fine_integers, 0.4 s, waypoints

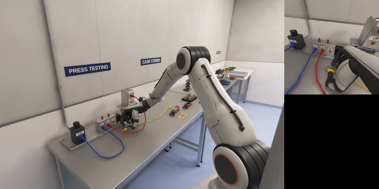R 723 77 22, -16 47 -87, 95 32 -1, 14, tips 24 42 155, 25 92 156, 9 62 105, -14 57 94, -30 55 85. Base. Camera -102 382 529, 85 -44 -30, -46 -89 -1
72343,7729,2212,-15705,-21768,-4140,1353,2424,4176,15475,2486,9159,15643,921,6159,10516,-1394,5711,9418,-3012,5529,8456,0,0,0

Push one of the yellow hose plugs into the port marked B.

72458,8131,-621,-15851,-21781,-4147,1342,2435,4165,15467,2484,9167,15637,919,6161,10528,-1401,5726,9411,-2977,5525,8442,-9,1,0
